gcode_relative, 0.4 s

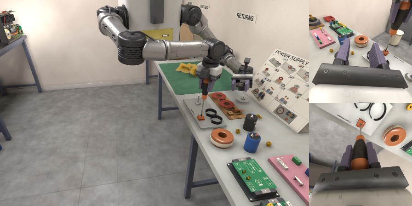R 455 92 1039, -1 -2 -100, 88 47 -2, 29. L 476 270 1016, 61 -79 -1, -78 -60 -21, 46. Base. Camera 1089 -418 1429, -79 32 -52, 38 93 0

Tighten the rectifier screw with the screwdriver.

T1 G91 G1 X-0.9 Y-0.6 Z-0.1 A0.1 B-0.2 C-49.9 S0.4
